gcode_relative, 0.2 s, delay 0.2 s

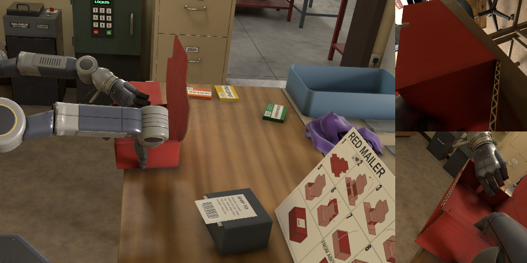R 556 -117 22, 3 14 -99, -9 99 13, 4, tips 17 39 123, 21 57 124, 5 59 124, -13 59 122, -28 74 109. L 582 117 49, 91 14 -39, -16 99 0, 0, tips 16 -37 106, 20 -51 107, 7 -45 62, -10 -43 55, -22 -42 51. Base. Camera 549 -1104 675, 12 86 -49, 99 -9 9

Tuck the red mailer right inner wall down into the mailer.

T1 G91 G1 X-0.1 Y-0.7 Z-0.6 A-0.3 B-0.4 C-0.4 S0.3
